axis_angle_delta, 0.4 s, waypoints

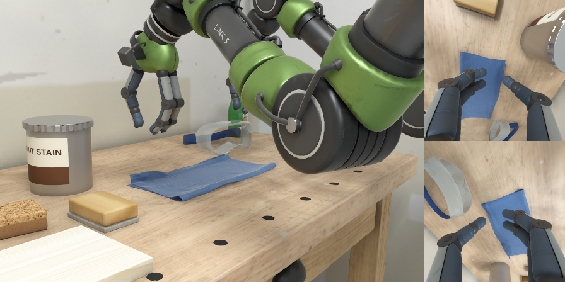R 660 -241 131, 9 1 -100, -95 31 -8, 28, tips 0 -23 146, 12 22 146, -12 22 146. L 665 40 124, 11 0 -99, 99 9 11, 28, tips 0 23 146, 12 -22 147, -12 -22 147. Camera 94 594 247, 60 -77 -19, -79 -62 2

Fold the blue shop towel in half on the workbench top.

right position: 0.0 0.0 0.0; rotation: -0.67 -0.74 -0.06 0.5; gripper: 2.9; thumb: 0.0 0.0 0.0; index: 0.0 0.0 0.0; middle: 0.0 0.1 0.0
left position: 4.7 -1.2 -6.3; rotation: 0.07 -0.97 -0.24 16.2; gripper: 2.8; thumb: 0.0 0.0 0.0; index: 0.0 0.0 0.0; middle: 0.0 0.0 0.0
